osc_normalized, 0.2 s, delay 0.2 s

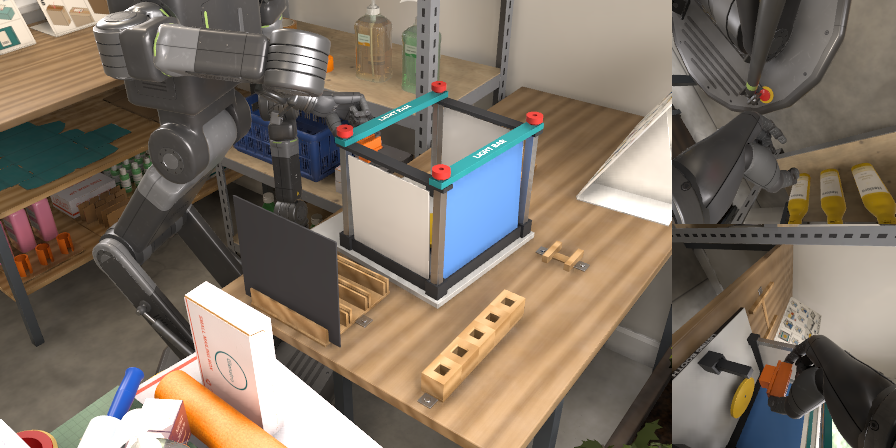R 352 36 959, 75 -31 -59, 40 92 2, 30, tips 15 13 124, 15 72 125, 7 45 62, -10 43 56, -22 42 51. L 56 309 388, 14 72 -68, -8 69 72, 27, tips 15 -17 124, 15 -76 126, 7 -44 74, -10 -40 66, -21 -39 59. Base. Camera 855 -1149 1629, -37 74 -56, 91 41 -5

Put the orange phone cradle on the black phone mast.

[0.000, 0.000, 0.000, 0.000, 0.000, 0.000, 0.69, 0.000, 0.000, 0.000, 0.000, 0.000, 0.000, 0.000, 0.000, 0.000, 0.000, 0.000, 0.000, 0.000, 0.000, 0.000, 0.000, 0.000, 0.000, 0.000, 0.000, 0.000, 0.44, 0.000, 0.000, 0.000, 0.000, 0.000, 0.000, 0.000, 0.000, 0.000, 0.000, 0.000, 0.000, 0.000, 0.000, 0.000, 0.000, 0.000, 0.000]
